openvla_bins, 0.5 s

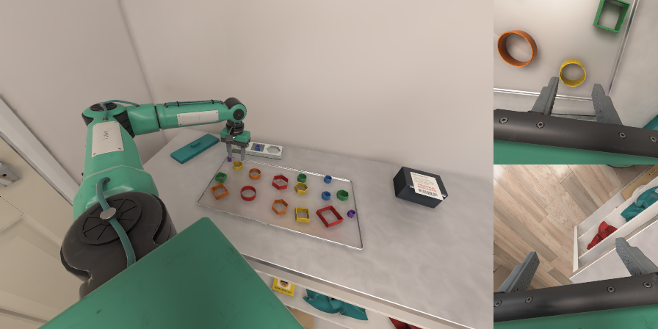R 578 322 65, 0 76 65, -67 -49 56, 110. L -45 -37 784, 0 75 66, -94 -23 26, 48. Base. Head 48 41. Camera 553, 0 -76 -65

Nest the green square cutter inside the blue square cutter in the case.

128 128 128 128 128 128 255 86 168 91 128 139 137 112 128 128 128 128 128
